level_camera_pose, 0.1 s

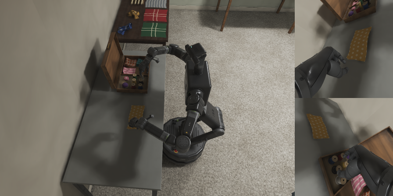R -51 1345 1355, 0 100 0, -82 0 -58, 32, tips 15 14 124, 15 79 125, 6 44 74, -10 40 66, -21 39 59. L -109 1403 826, 0 100 0, 61 0 -79, 5, tips 15 -32 124, 16 -61 125, 7 -44 74, -9 -41 66, -21 -39 60. Base. Camera 2336, -1 78 62, 100 2 0
R487836589500600500418500442032t500500500i500500500m500500500r500500500l500500500 L473851456500600500561500421005t500500500i500500500m500500500r500500500l500500500 B500500500

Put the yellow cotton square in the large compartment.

R487837580500600500423500436032l501500500 L473851455500600500561500421006
